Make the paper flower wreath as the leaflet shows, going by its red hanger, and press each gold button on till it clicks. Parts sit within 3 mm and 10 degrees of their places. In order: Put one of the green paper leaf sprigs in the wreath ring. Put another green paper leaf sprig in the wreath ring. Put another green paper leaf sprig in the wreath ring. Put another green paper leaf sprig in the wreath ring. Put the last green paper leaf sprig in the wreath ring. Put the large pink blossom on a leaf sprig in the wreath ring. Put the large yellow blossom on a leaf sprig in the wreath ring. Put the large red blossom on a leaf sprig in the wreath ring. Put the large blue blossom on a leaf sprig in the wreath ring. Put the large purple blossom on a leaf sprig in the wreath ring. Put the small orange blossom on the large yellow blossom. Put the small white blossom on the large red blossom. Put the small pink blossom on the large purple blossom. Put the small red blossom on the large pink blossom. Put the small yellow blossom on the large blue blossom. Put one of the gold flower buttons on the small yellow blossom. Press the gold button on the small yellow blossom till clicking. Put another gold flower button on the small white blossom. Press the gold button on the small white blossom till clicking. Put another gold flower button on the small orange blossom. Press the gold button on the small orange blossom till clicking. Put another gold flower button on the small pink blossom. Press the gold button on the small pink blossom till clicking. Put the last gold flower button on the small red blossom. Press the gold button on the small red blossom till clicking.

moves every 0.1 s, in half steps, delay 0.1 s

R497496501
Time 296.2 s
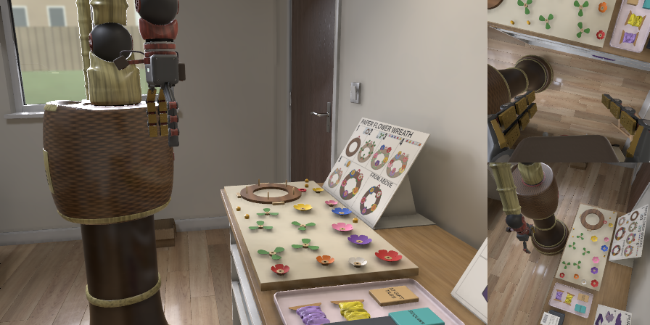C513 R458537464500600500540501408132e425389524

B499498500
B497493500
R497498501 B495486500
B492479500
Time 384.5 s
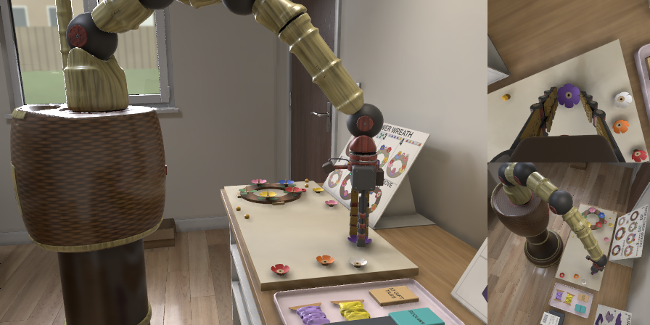C513 R569601483500600500482500402049e499454501

hold
hold
hold
hold
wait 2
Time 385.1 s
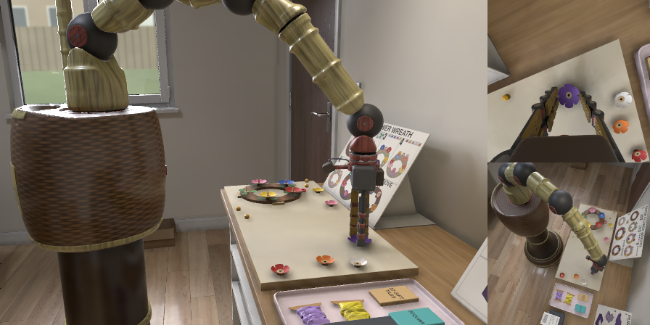C513 R570601483500600500482500402047e499455501

R497494501
R497482501
R495464504
R490438510500502500500
R482430526
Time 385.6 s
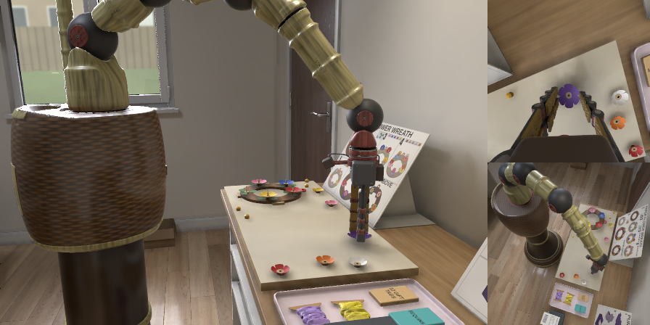C513 R569596483500600500482500402047e498452501

R462446554500504500500
R442474579500506500500
R436490592
R435496594500504500500
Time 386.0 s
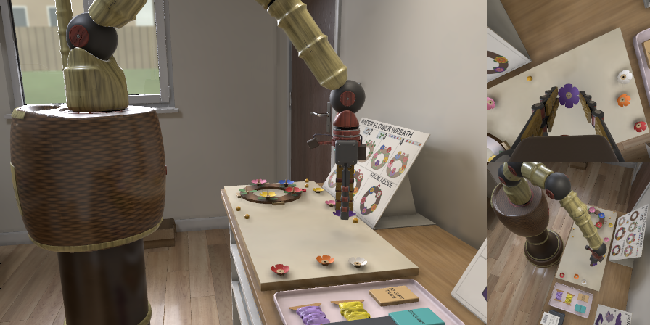C513 R560587496501600500478500402047e494438507

R435498594501506503500
R435496591
R436496592502504501500
R433496593502506501500
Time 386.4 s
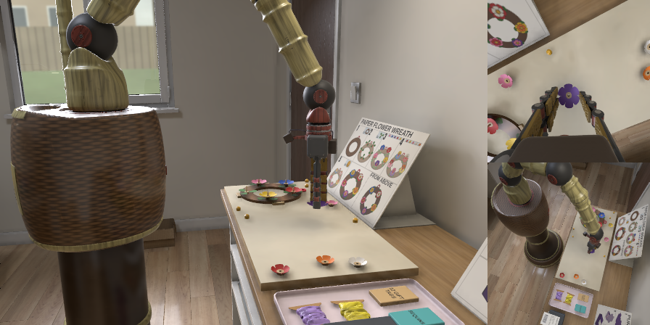C513 R547587516500600500475500403047e490430519

R433496593502506501500
R435496594500504500500
R435498594502504501500
R435498594502504501500
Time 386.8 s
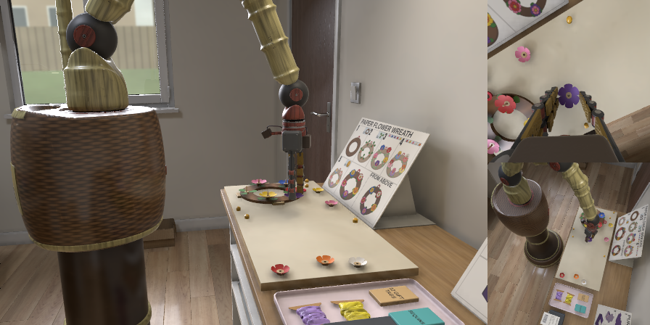C513 R535587533500600499472499404047e485425531

R433498593502504501500
R433496593503506499500
R433496593
R436496592502504501500
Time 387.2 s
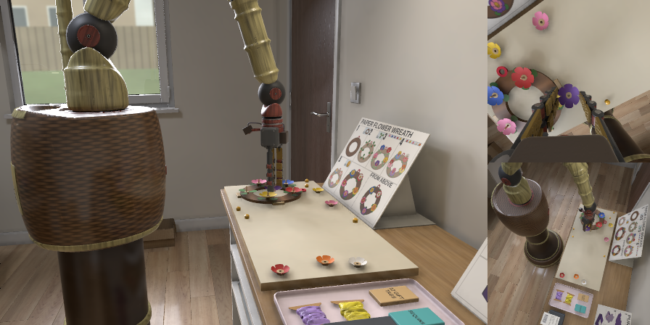C513 R519587556501600500468500405047e480421545

R436498592502506501500
R437498590
R440500583502504501500
R452504569
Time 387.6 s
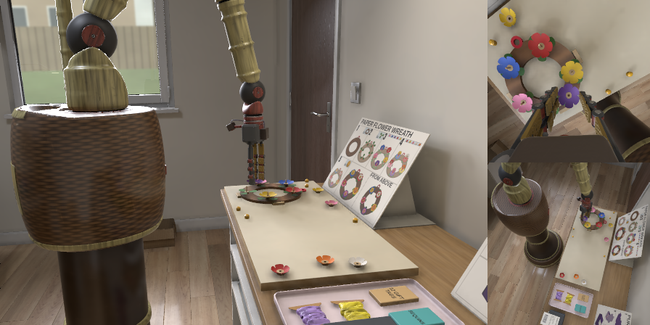C513 R505587576501600499465500406047e473419559

R469514544502502501500
R485516521
R494510505
R498502499
